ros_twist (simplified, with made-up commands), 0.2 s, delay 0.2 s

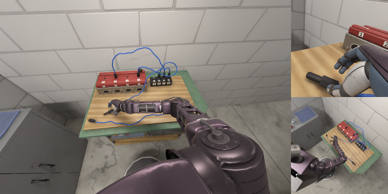R 536 34 55, 16 54 -82, 96 11 26, 31, tips 13 18 105, 20 61 105, 5 60 105, -9 34 56, -18 33 50. Base. Head -25 52. Camera 119 -34 644, 55 -26 -79, -43 -90 0

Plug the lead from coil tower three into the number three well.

twist: {linear: {x: 0.000, y: 0.000, z: -0.030}, angular: {x: 0.00, y: 0.00, z: 0.00}}
gripper: {position: 0.029}
thumb: {thumb_x: 0.000, thumb_y: 0.012, thumb_z: 0.000}
index: {index_x: 0.000, index_y: -0.012, index_z: 0.000}
middle: {middle_x: 0.000, middle_y: -0.012, middle_z: 0.000}
ring: {ring_x: 0.000, ring_y: 0.000, ring_z: 0.000}
little: {little_x: 0.000, little_y: 0.000, little_z: 0.000}
cmd_vel: {linear: {x: 0.000, y: 0.000}, angular: {z: 0.00}}
head: {pan: 0.00, tilt: 0.00}
